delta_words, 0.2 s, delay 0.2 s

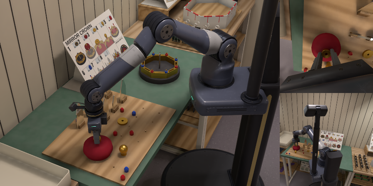R -173 1033 1132, 1 100 0, -4 0 100, 29. Base. Camera 1119, 0 59 81, 100 1 0

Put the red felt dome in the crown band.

R right 9 up 51 away 19 tipaway 0 close 29 B500500500
